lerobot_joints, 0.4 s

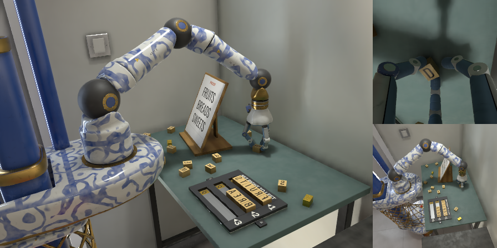R joints -21 60 -38 82 42 52 14, 605 -17 24, 0 0 -100, 73 -68 0, 31, tips 0 -24 146, 18 10 145, -22 14 146. Torso joints 530. Base. Camera -68 -804 523, 40 84 -36, 89 -46 -8
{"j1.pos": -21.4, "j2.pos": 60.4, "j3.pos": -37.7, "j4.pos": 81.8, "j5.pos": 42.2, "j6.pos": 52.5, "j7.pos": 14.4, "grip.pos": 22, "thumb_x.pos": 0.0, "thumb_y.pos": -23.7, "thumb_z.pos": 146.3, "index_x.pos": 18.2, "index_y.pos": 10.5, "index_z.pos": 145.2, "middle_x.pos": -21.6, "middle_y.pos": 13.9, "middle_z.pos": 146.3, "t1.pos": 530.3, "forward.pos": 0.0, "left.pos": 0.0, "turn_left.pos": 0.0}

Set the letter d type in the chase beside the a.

{"j1.pos": -21.7, "j2.pos": 58.5, "j3.pos": -38.5, "j4.pos": 82.1, "j5.pos": 41.1, "j6.pos": 53.9, "j7.pos": 14.9, "grip.pos": 10, "thumb_x.pos": 0.0, "thumb_y.pos": -19.3, "thumb_z.pos": 144.9, "index_x.pos": 16.1, "index_y.pos": 9.0, "index_z.pos": 144.5, "middle_x.pos": -17.0, "middle_y.pos": 8.4, "middle_z.pos": 145.1, "t1.pos": 530.3, "forward.pos": 0.0, "left.pos": 0.0, "turn_left.pos": 0.0}
